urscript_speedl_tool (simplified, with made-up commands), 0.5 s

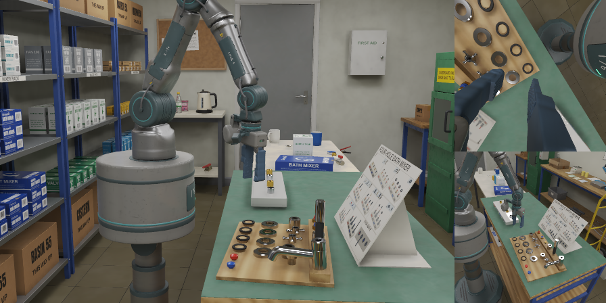R 69 345 1538, -4 100 7, -54 -8 84, 48. Base. Camera 528, 0 17 98, 100 0 0

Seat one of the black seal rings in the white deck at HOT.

speedl(in_tool([0.001, -0.007, 0.092, 0.00, 0.00, 0.00]), a=5)
rq_move(119)
set_base([0.000, 0.000, 0.000])
